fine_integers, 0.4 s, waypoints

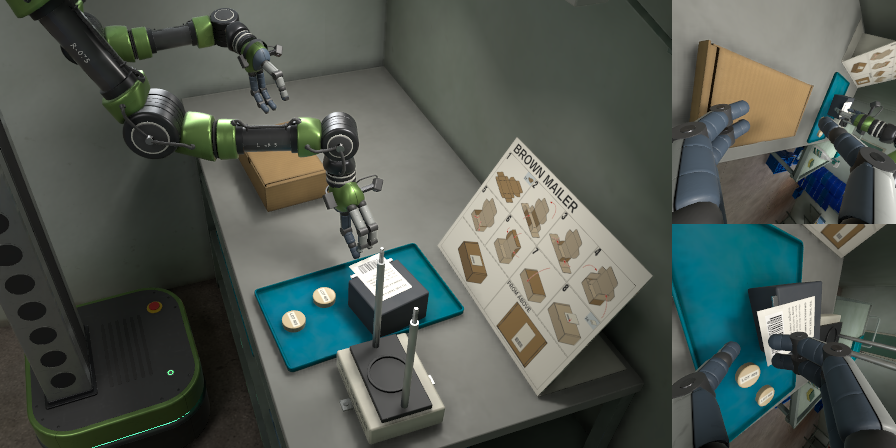R 585 -495 911, 12 -69 -71, 12 -70 70, 35, tips 0 -59 146, 12 -6 134, -12 -6 134. L 559 15 979, 22 -63 -75, 24 -71 66, 76, tips 0 48 145, 12 -46 147, -12 -46 147. Base. Camera 175 -1364 1814, 28 70 -66, 93 -37 0
58498,-49458,91119,23546,2020,851,3524,0,-5882,14562,1152,-646,13373,-1151,-650,13371,55914,1453,97877,23887,3948,1533,7641,0,4774,14525,1152,-4566,14652,-1151,-4588,14653,0,0,0

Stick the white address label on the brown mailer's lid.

58780,-50663,89099,23480,1938,750,3355,0,-5909,14553,1151,-770,13310,-1152,-773,13308,55932,1450,97868,23884,3948,1535,7643,0,4691,14546,1152,-4543,14651,-1151,-4553,14653,-13,3,0
